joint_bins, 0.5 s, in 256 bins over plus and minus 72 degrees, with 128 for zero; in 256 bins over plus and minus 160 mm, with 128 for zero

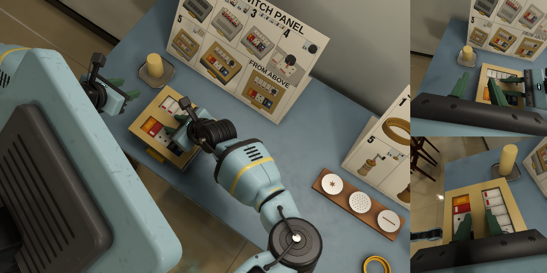R joints 110 22 -104 89 -72 33 -35, 518 59 72, 3 70 -71, 100 -4 0, 33. L joints 117 49 -92 134 -132 84 86, 497 175 193, 66 -3 -75, -3 -100 1, 43. Torso joints 405. Base. Camera 247 -248 1082, 27 20 -94, 58 -82 -1

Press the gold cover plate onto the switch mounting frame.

128 128 128 129 128 128 129 110 128 128 128 128 128 128 128 100 128 128 128 128
